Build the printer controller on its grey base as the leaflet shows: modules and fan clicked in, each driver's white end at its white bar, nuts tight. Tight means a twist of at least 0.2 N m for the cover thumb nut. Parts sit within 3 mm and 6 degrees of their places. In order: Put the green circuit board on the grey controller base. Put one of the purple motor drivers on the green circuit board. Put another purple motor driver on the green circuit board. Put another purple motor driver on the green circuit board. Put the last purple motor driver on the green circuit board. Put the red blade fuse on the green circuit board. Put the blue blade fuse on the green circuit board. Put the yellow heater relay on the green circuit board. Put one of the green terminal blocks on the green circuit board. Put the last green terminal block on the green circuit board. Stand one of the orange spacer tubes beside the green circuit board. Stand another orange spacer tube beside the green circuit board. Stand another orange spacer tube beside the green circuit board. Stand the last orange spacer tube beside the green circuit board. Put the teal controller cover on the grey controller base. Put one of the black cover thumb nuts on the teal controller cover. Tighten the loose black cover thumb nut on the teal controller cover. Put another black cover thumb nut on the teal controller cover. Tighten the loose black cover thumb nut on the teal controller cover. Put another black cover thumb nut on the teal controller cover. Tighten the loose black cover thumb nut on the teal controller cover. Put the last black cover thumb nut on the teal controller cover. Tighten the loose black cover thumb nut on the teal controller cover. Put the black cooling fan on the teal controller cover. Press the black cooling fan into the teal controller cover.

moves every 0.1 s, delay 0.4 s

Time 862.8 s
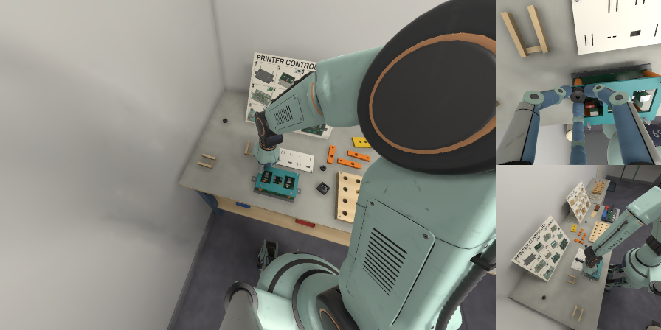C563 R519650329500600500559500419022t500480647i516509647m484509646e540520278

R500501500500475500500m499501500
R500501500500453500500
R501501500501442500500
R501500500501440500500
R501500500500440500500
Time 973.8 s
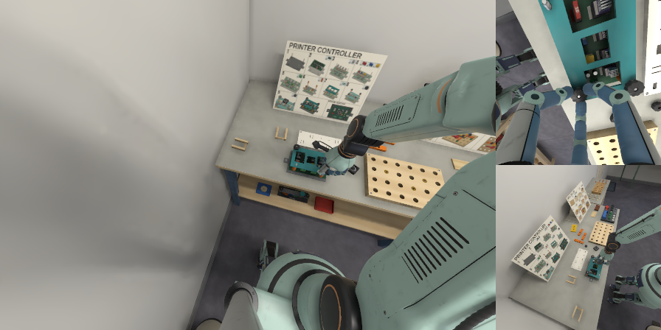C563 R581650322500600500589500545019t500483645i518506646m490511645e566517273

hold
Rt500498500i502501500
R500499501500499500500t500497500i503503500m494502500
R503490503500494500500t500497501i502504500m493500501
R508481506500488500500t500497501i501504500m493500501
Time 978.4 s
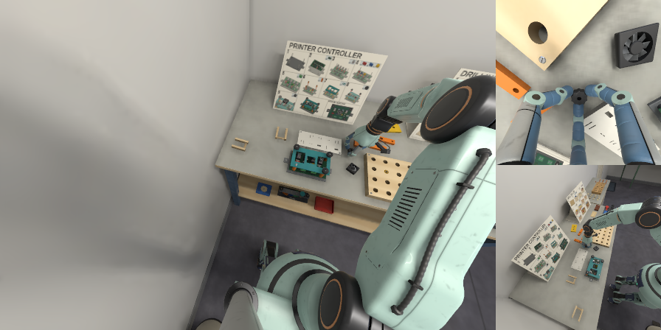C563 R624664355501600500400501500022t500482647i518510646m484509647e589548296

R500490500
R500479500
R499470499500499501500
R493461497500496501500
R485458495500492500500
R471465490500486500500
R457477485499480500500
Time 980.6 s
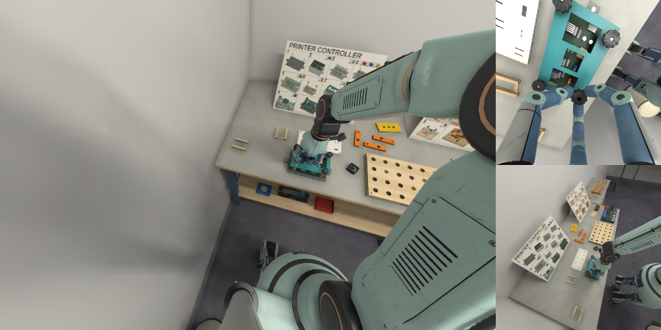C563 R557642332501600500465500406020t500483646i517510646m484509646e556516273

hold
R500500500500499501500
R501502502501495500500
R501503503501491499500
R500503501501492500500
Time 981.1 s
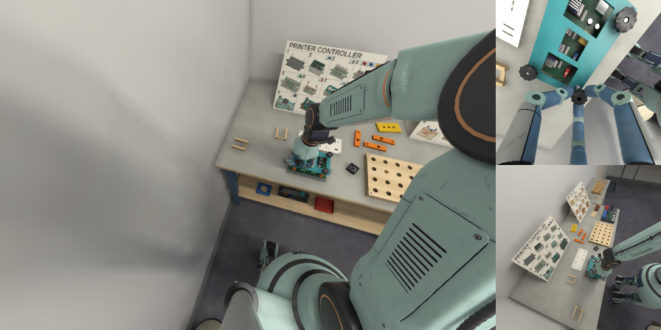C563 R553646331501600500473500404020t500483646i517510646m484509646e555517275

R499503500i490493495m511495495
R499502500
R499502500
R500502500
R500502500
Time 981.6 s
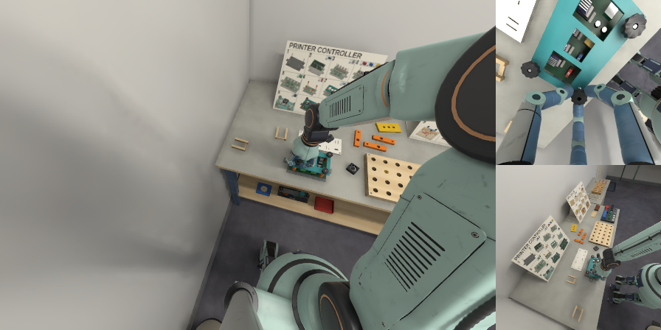C563 R553647331501600501482501402020t500483646i517510646m484509646e555517275

R500504500
R500504500i489495495m509493495
R500503500
hold
hold
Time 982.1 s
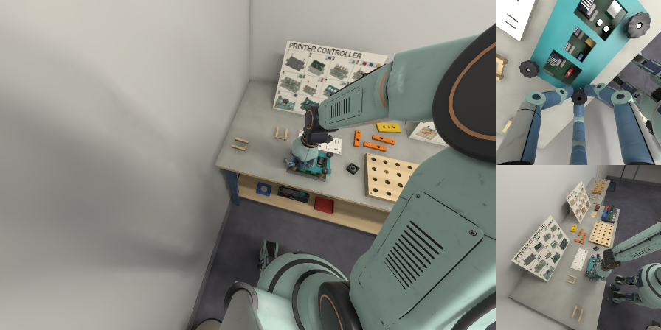C563 R553648331500600501483501402020t500483646i518509646m485510646e555518276

hold
R500501500
R500502500500504500500
R500503500499525500500
R500502499499547501500
R499500499499558501500
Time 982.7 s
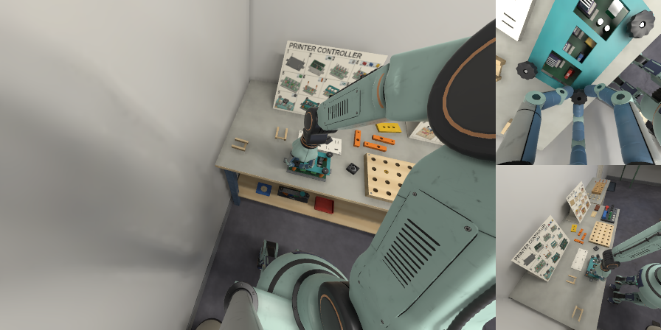C563 R553649331500600501483501402020t500483646i517509646m485509646e555518277

R499500499499559501500
R499501500499559500500
R500501500499559500500
R500500500500559500500
R499500500500560500500
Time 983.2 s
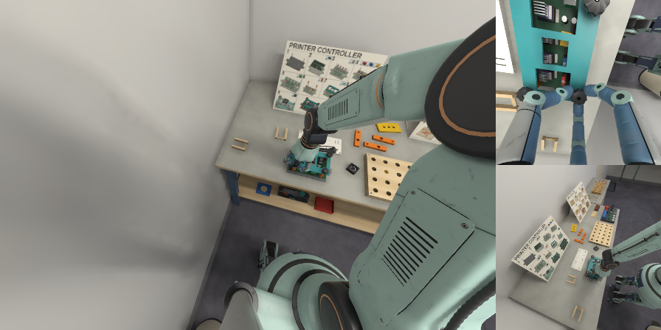C563 R553650331500600500431500428021t500482646i517508646m485509646e555519278

R499501500500558501500
R500501500499559501500i489497495m508495496
R500500500499561501500
R500500500500560500500
R500501500500559500500
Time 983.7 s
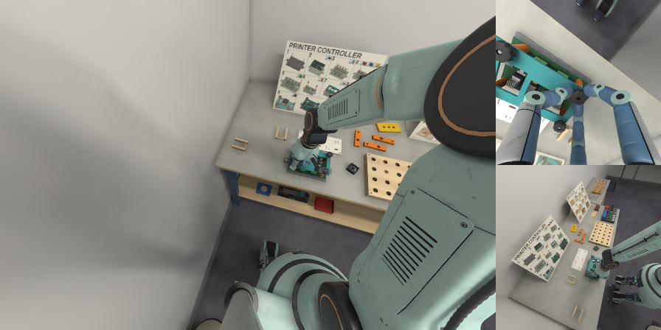C563 R553650331500600500405500531020t500482647i517508646m485508646e555519278

R500501500500559500500
R500500501499559500500
R500500500500559501500
R500501500500561500500
R500500500500560500500
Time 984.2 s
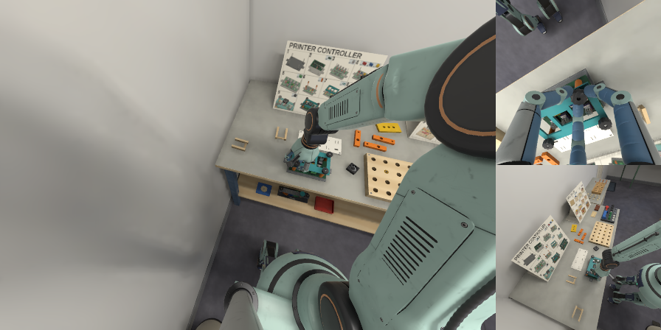C563 R553650331500600500486500599020t500482646i516509646m484508646e555519278

R500500500500559500500
R501501500500559500500
R500501500500560500500
R500500499500560501500
R500500499500560501500t500509496i491495496m509494496
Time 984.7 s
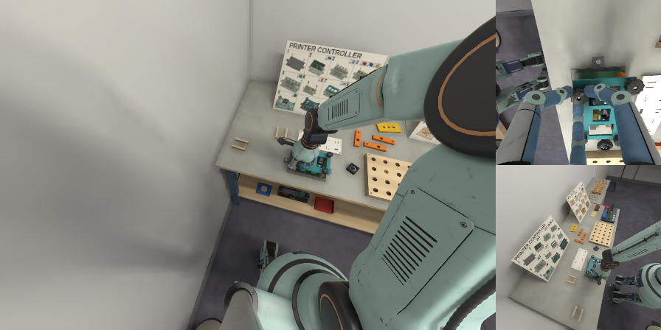C563 R553650331500600500583500556021t500482646i517509646m484509646e555519278

R500501499499560500500
R500501499499559500500
R500500499499554500500t500507497i492497497m506496497
R500500499499535500500t500502499i497499499m502498499
R500500499500513500500t500499500i501501500m499501500
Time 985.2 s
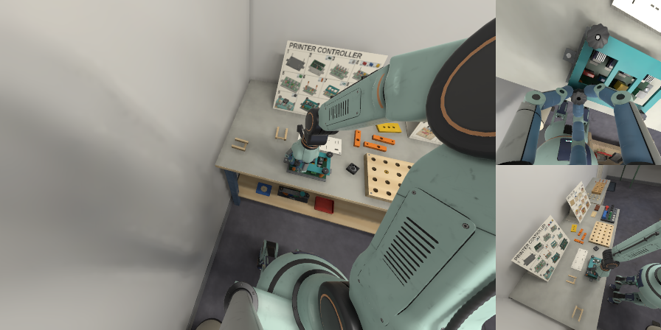C563 R553650331499600501587501450021t500482646i517509646m485509646e555519277

Rt500497500i503502500m497502500
Rt500496500i504503500m496503500
R500500500m496502500
Ri500501500
Rt500498500i500501500m498501500
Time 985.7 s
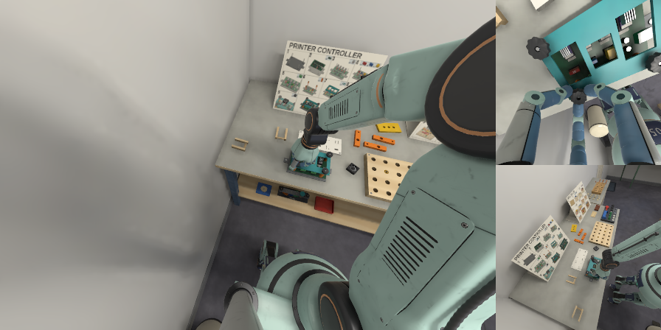C563 R553650331499600500528500404022t500481647i518509646m484509646e555519278

hold
Rm499501500
Rt500499500i501501501
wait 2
R500499500500475500500
R501497500500450499500
R501498500500441499500
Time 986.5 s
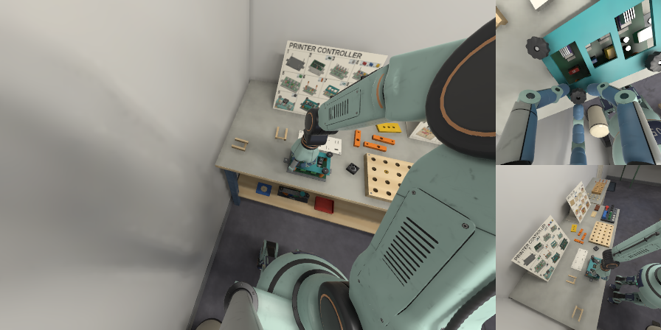C563 R553650331499600500529500404033t500475647i522512646m479512646e555519278

R500499500500441500500
R500500500500441501500
R501500500501441500500
R501500500501442500500
R500500501500441500500
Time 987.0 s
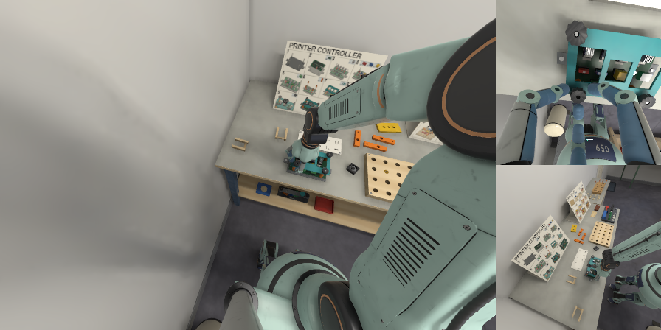C563 R553650331500600500584500446034t500475647i522513647m479512646e555519277

R500500501500440500500
R500500501500441500500
R500500500500440500500
R500500500501440500500
R500500501501441500500
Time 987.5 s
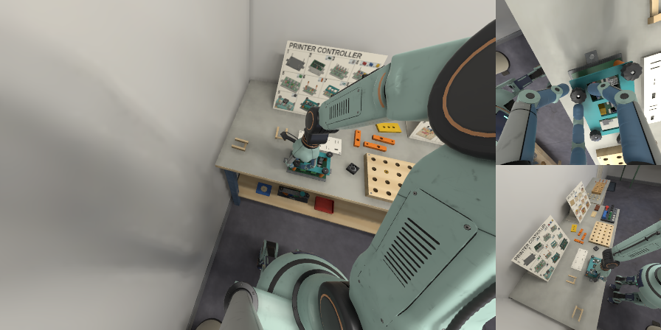C563 R553649331500600500586500551034t500475647i522513647m479512646e555519277

R500500501500440500500
R499500500500441500500
R499500500500440500500
R499500500501440500500
R499500500501440500500
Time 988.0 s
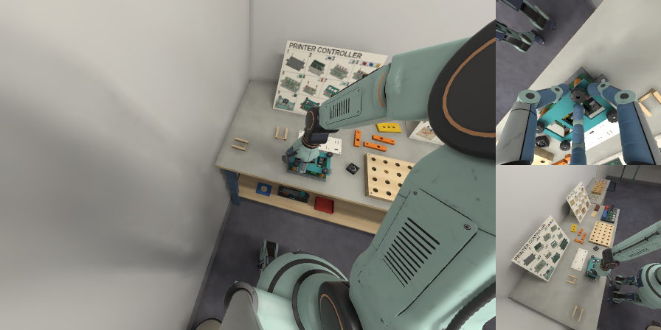C563 R553649331500600500491500600034t500475647i522513647m479512646e555519277

R500500500501441499500
R500500500500441499500
R499500499500440500500
R499500499500440500500
R500500499501442500500
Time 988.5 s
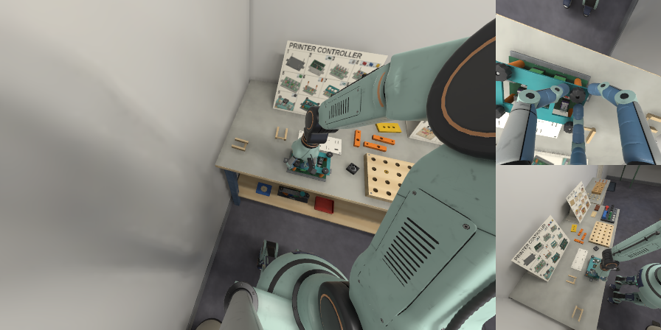C563 R553649331499600500406499535034t500475647i522513647m479512646e555519277

R500500499501440500500
R501500499501440500500
R501500500500445500500t500505500i495497500m504498501
R500500500500465500500
Rt500505500i495497500m504498500
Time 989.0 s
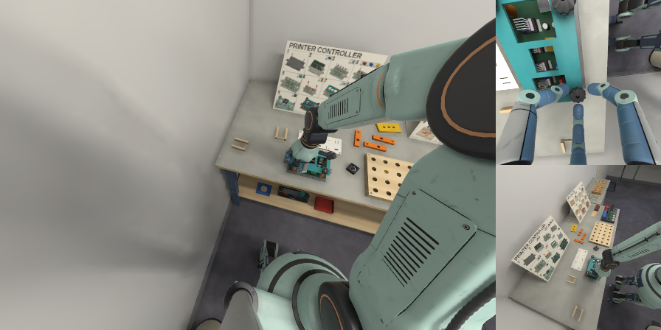C563 R553649331499600500428500431034t500475647i522513647m479512646e555519277

Rt500505500i495497500m505497500
Rt500500499i497499500m505497500
Rt500500499i499500499
Rt500503499i497498498m502499499
Rt500507498i493496497m505497497
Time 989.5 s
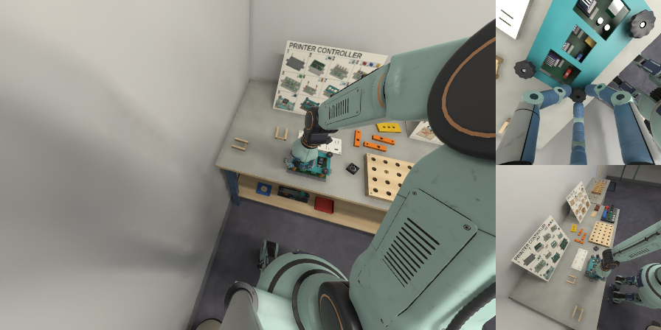C563 R553649331499600500484500401025t500479647i518510647m482510647e555519277

Rt500509497i489494495m508495495
hold
R500500500500504500500i490494496
R500500500500524500500
R500500501500547500500
R500500501499558500500
R500500501499559500500t500509496i489494494m509494495
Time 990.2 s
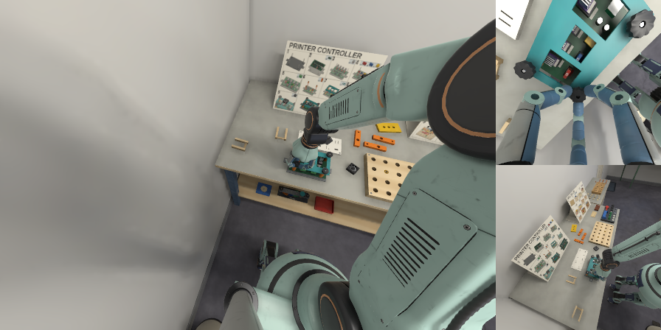C563 R553650331499600500483500401021t500481647i516509647m486508647e555519277

R500500500500560500500t500510496i488493494m510493495
R500500500500559500500i487493493m511493494
R500500500499560500500i487493494
R500500500499559500500
R501500500500560500500i488493494
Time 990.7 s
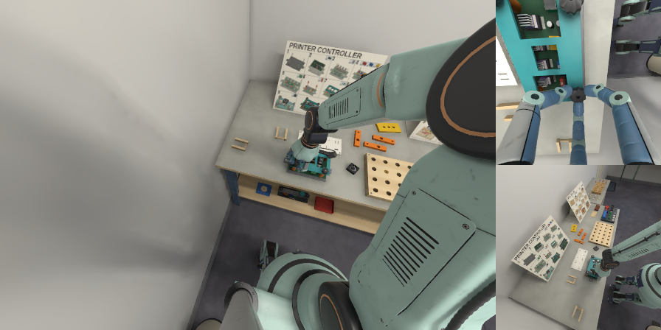C563 R553650331500600500417500444021t500481647i516509647m486509647e555519277

R501500500500560500500
R500500500499559501500
R500500500499560501500
R500500499500559500500
R500500499500559500500
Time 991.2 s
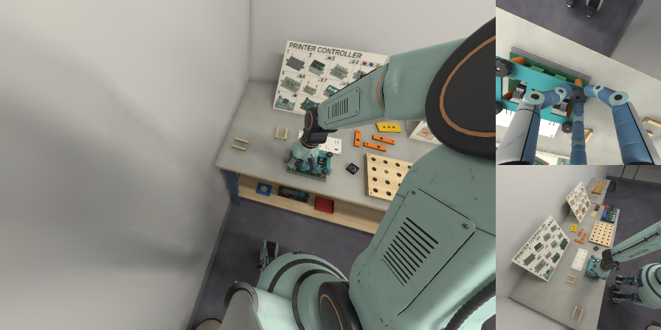C563 R553650331500600500414500551020t500481647i516509647m486508647e555519277

R500500499500560500500
R500500499499560500500
R500500499499559500500
R500500499500559500500
R499500499500559500500
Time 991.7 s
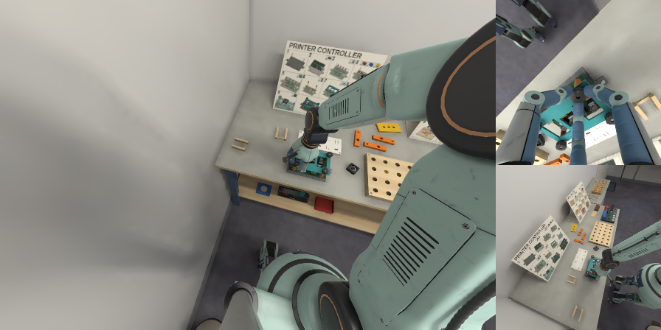C563 R553650331500600500507500600020t500481647i516509647m485509647e555519277

R499500499500560500500
R499500500500560500500
R499500500500561500500
R499500500500559500500
R499500500500560500500
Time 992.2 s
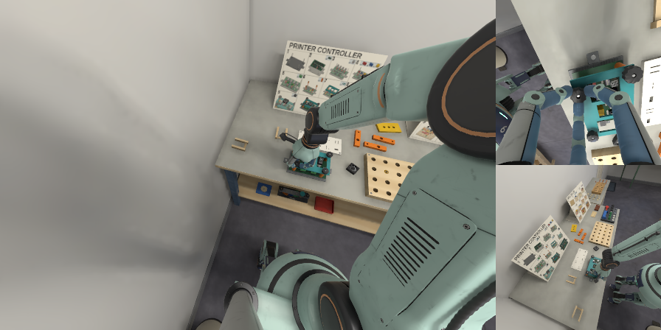C563 R553650331500600500593500537020t500481647i516509647m486509647e555519277

R499500500500560500500
R499500500500556501500t500507498i490494496m508494496
R500500500500534501500t500502499i497498499m503498499
R500499500499513500500t500499500i501501500m499501500
Rt500497500i502502500m497502500
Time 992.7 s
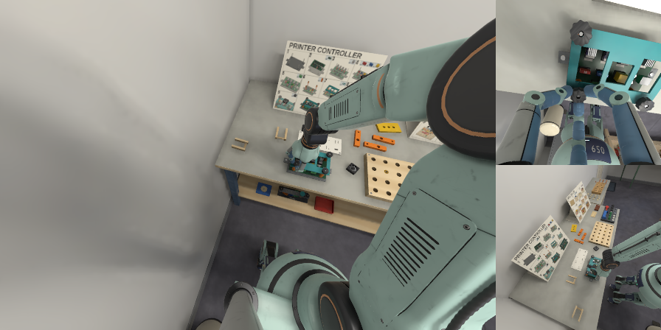C563 R553650331500600500574500433020t500481647i516509647m486509646e555519277

Rt500496500i504503500m495502500
Rt500494499i505503499m493503500
Rt500497499i503502499m495502500
Rt500499500
hold
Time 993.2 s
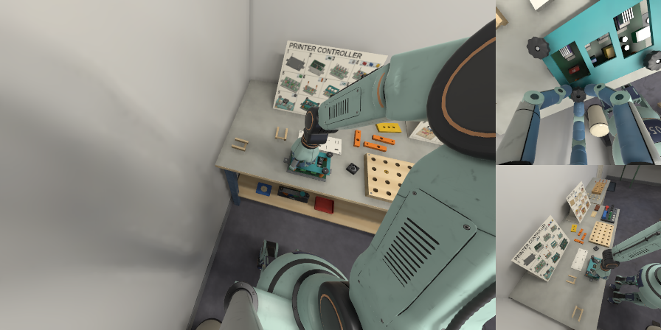C563 R553650331500600500528500404024t500479647i518510648m485510647e555519277

hold
R500501500501475500500
R501501500501450500500
R501501500500440500500
R501500500500441500500
R500500500501440500500
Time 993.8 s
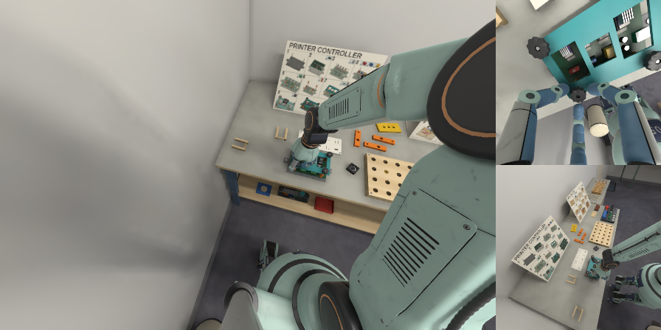C563 R553650331500600500528500404034t500475647i522512647m479513647e555519277

R500500500501440500500
R500500501500441500500
R501500501500441500500
R501500501500441500500
R500500500501442500500
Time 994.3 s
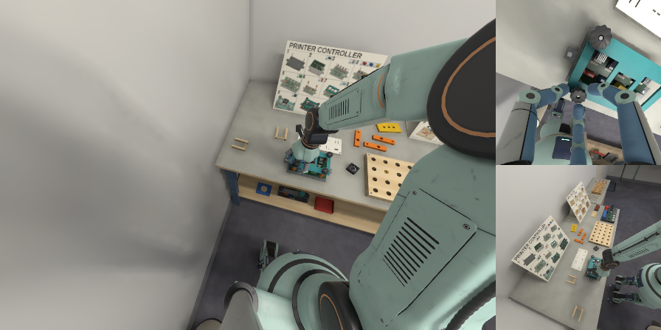C563 R553650331500600500597500477034t500475647i522513647m479513647e555519277

R499500500501440500500
R500500501500439500500
R500500501500441500500
R500500501500442500500
R499500500501441500500
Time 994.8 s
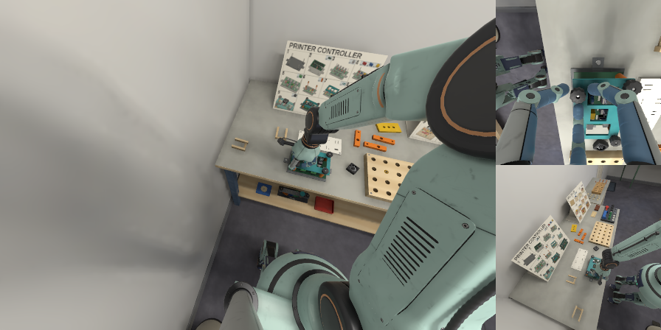C563 R553650331500600500565500576034t500475647i522513647m479513647e555519277

R499500500501441500500
R499500500500441499500
R499500500500440499500
R499500500500441500500
R500500499500441500500
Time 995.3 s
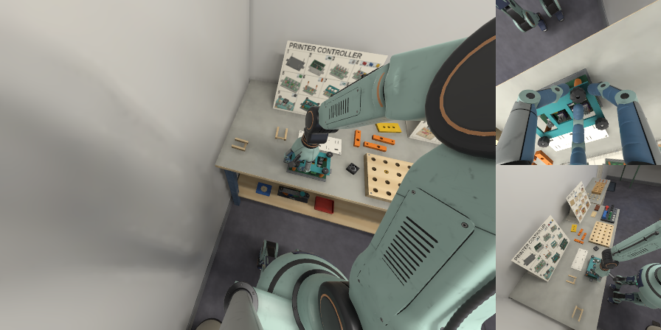C563 R553650331499600500458500591034t500475647i522513647m479513647e555519278

R500500499501441500500
R500500499501441500500
R500500500500440500500
R500500500500440500500
R500500499501441500500
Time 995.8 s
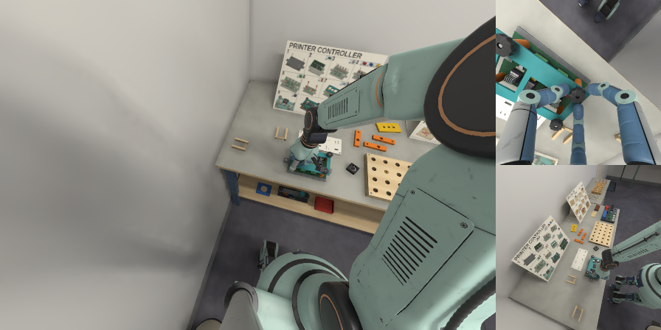C563 R553650331500600500400500502034t500475647i522513647m479513647e555519278

R500500499501444500500t500506500i496498500m505497500
R500500500500465500500
R500500500500488500500t500506500i496498500
Rt500501500i496498500m505497500
Ri496498500m505497500
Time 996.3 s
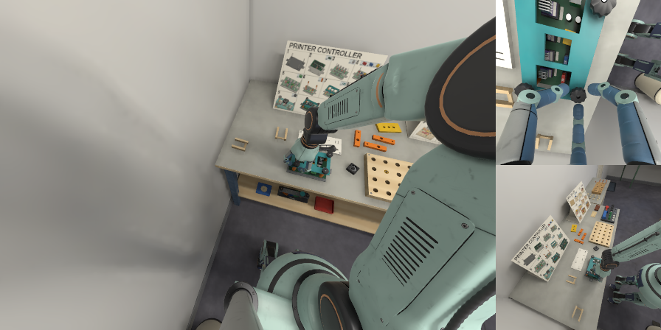C563 R553650331500600500454500411034t500475647i522513647m479513647e555519277

Ri496497500m505497500
R500500500t500504499i498499499m502499499
Rt500508497i494497497m506497496
Rt500511496i490495495m510495494
Rt500511495i488493494m511493493
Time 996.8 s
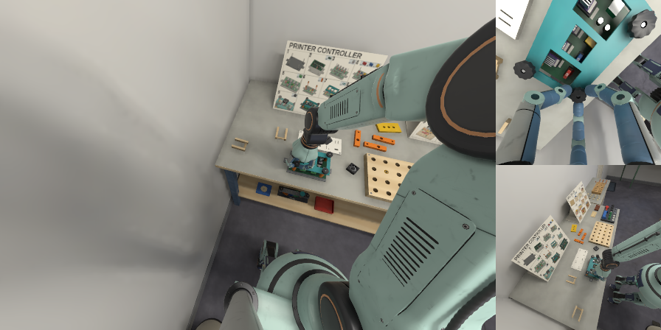C563 R553650331500600500484500401023t500479647i517510647m485509647e555519277

R500500500500504500500i489493494m511493494
R500500500500525500500
R500500500500547500500t500509496
R500499500499557500500
R500499500499559500500
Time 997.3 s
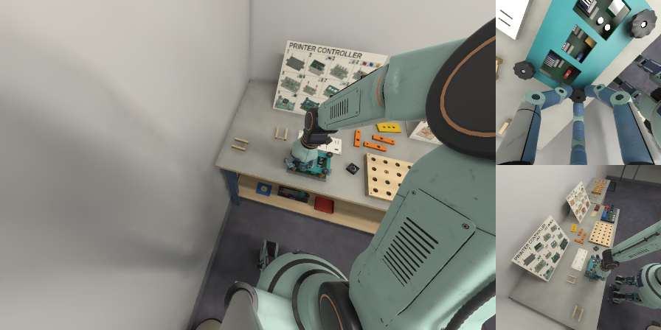C563 R553650331500600500483500401020t500481647i516510647m486508646e555519277

R500500500500560500500
R500500500500560500500
R500500500499561500500
R500500500499559500500
R500500500500558500500
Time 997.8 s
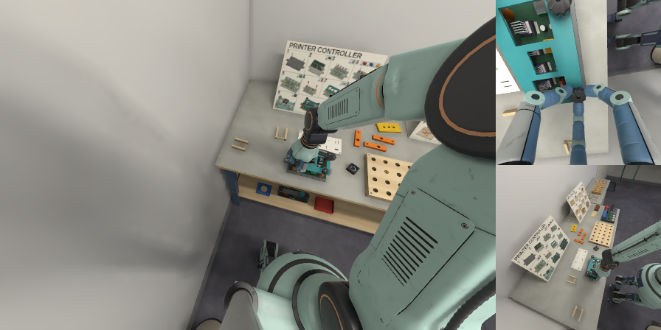C563 R553650331500600500412500453020t500481647i517509646m486508646e555519277

R501500499500560501500
R501500499500560501500
R500500499499560500500
R500499499499559500500
R500500499500560500500
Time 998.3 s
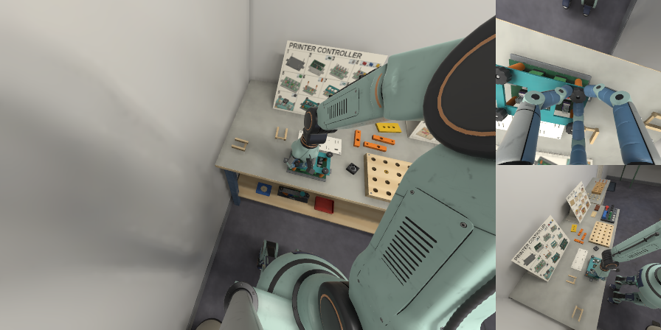C563 R553650331500600500419500559020t500481647i516509646m486508646e555519278

R500500499500560500500
R500500499500560501500i489495494m510492494
R499500500500559501500
R499499500500560500500
R499500500499559500500
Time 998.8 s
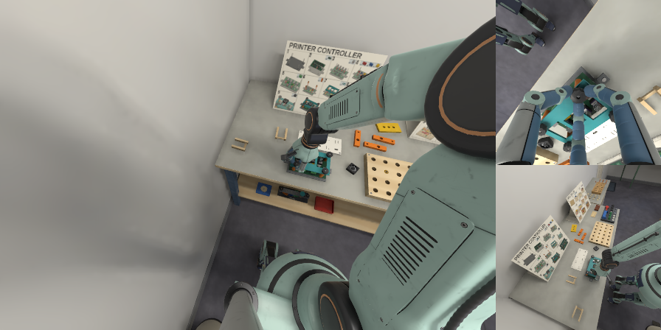C563 R553650331500600500519500598020t500481647i516509646m486509646e555519278

R499500499500559500500
R500499500500560500500
R499500500500559500500
R499500500500559500500
R499499500500559500500
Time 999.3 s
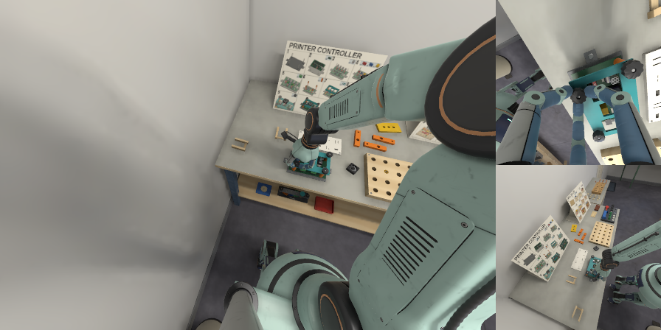C563 R553650331500600500597500525020t500481647i516510646m485508646e555519278

R499500500500560500500
R499500500500557500500t500507497i492495496m508495496
R500499500500535500500t500502499i497498499m503498499
Rt500499500i501501500m499500500
R500499500t500497500i502502500m497501500
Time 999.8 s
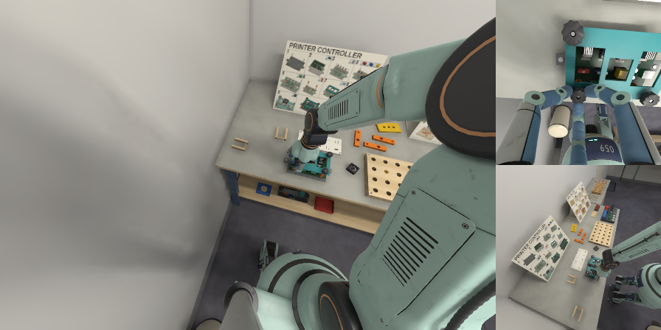C563 R553650331500600500566500425020t500481647i516510646m486508646e555519277

Rt500495500i504503500m495502500
Rt500495500i505503500m493504500
Rt500497500i503501500m495503500
hold
hold
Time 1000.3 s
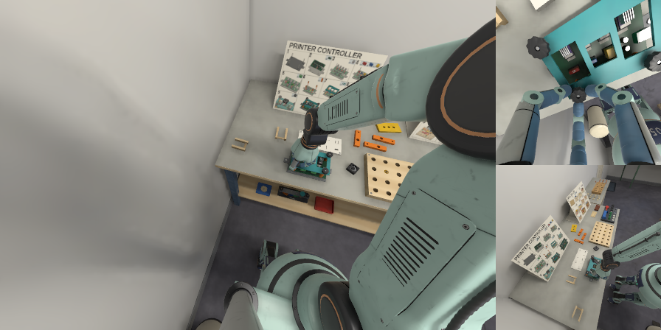C563 R553650331500600500529500404025t500479647i518511646m484509646e555519277

hold
R500500500500475500500
R501500500500451500500
R501500500500441500500
R501500500500441500500
R501500500500441500500
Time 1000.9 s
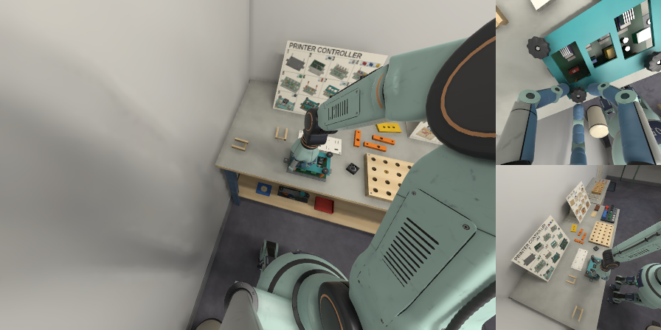C563 R553650331500600500529500404034t500475647i522513646m478512646e555519277

R500500500500441500500
R500500500501440500500
R500500501501440500500
R501500501500440500500
R500500501500441500500
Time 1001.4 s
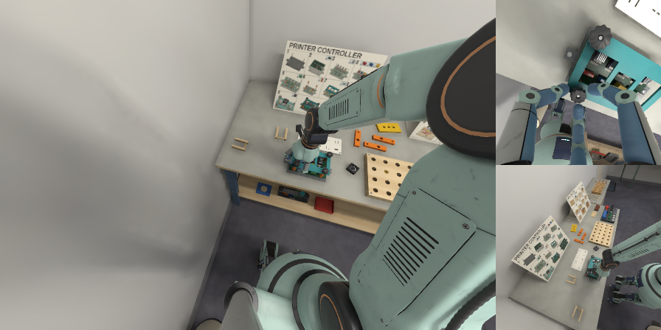C563 R553650331500600500597500476035t500475647i522513646m478513646e555519277

R500500501500440500500
R500500500500440500500
R500500500500441500500
R499500500501441500500
R499500501501440500500
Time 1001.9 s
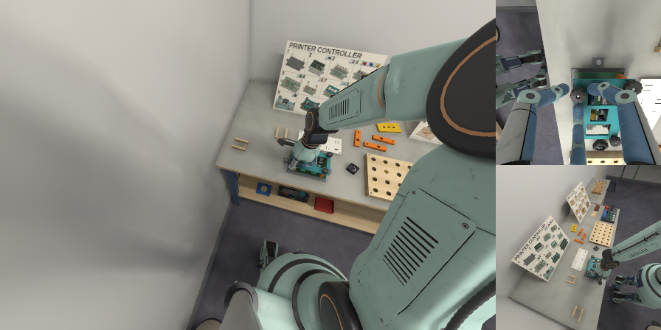C563 R553650331500600500564500577035t500475647i522513646m478513646e555519278

R499500500500441500500
R499500500500441500500
R499500500501440500500
R500500500501441499500
R500500499500440499500
